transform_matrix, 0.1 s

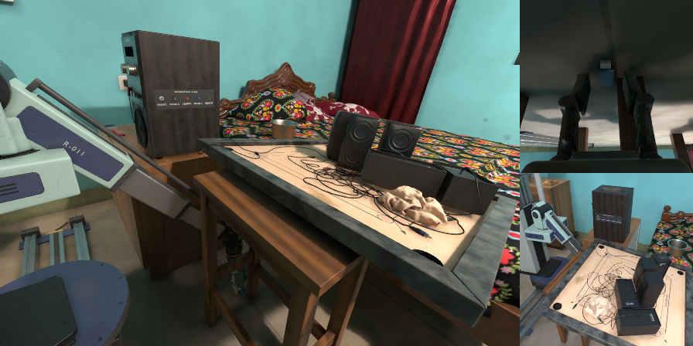R 605 -178 27, -10 -43 -90, 97 -23 0, 40. Base. Camera 94 -714 930, 67 62 -41, 70 -71 7
matrix: 0.208 0.973 -0.101 0.605 0.874 -0.231 -0.427 -0.178 -0.439 0.001 -0.899 0.027; gripper: 0.040
base: 0.000 0.000 0.000

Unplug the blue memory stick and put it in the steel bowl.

matrix: 0.209 0.973 -0.101 0.605 0.874 -0.232 -0.427 -0.178 -0.438 0.001 -0.899 0.021
